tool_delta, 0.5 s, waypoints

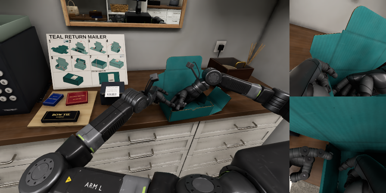R 153 436 533, -60 45 -66, -26 67 70, 65, tips 15 -8 124, 17 101 125, 7 44 75, -10 41 66, -22 39 59. L 134 393 547, 86 49 16, 20 -2 -98, 51, tips 15 -2 124, 15 -92 126, 6 -43 74, -10 -40 66, -22 -39 60. Base. Camera 485, 3 58 82, 100 -6 0

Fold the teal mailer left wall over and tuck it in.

R496502502501499502502t500501500i493504498m500500500r500500500l500500500 L478499515501504500501m500500500r499500500l500500500 B500500500
